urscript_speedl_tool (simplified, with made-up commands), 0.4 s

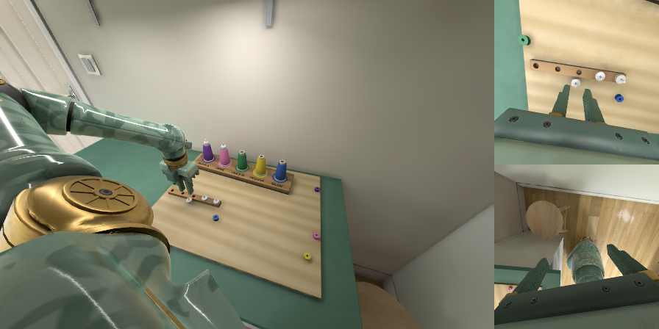R 446 326 -123, 0 100 -1, 3 -1 -100, 110. L -217 458 423, 0 100 0, 93 0 -38, 26. Base. Head 48 39. Camera 546, 0 63 78, 100 0 0

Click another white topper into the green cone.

right: speedl(in_tool([0.000, 0.000, 0.000, 0.00, 0.00, 0.00]), a=5)
right: rq_move(0)
left: speedl(in_tool([-0.005, -0.002, 0.045, 0.00, 0.00, 0.00]), a=5)
left: rq_move(195)
set_base([0.000, 0.000, 0.000])
set_head([0.00, 0.00])
